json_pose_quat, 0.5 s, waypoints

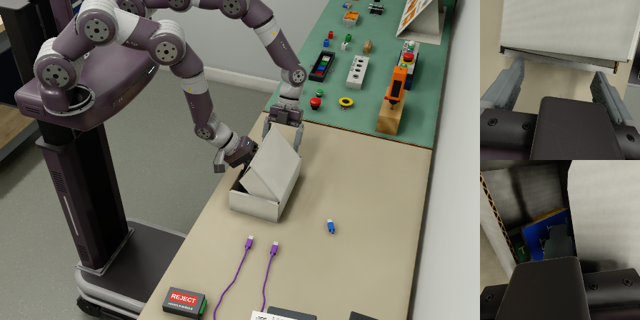R 534 3 69, 72 15 -68, 68 -1 73, 0. L 547 116 82, 0 -45 -90, -100 0 0, 89. Base. Camera 855 -1011 1059, -27 70 -66, 93 36 0
{"right": {"position": [0.534, 0.003, 0.069], "rotation": [0.231, 0.629, 0.665, 0.329], "gripper": 0.000}, "left": {"position": [0.547, 0.116, 0.082], "rotation": [0.163, 0.688, -0.689, 0.161], "gripper": 0.089}, "base": [0.000, 0.000, 0.000]}

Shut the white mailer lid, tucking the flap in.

{"right": {"position": [0.533, 0.003, 0.074], "rotation": [0.226, 0.630, 0.667, 0.327]}, "left": {"position": [0.547, 0.115, 0.076], "rotation": [0.159, 0.688, -0.690, 0.159], "gripper": 0.090}}
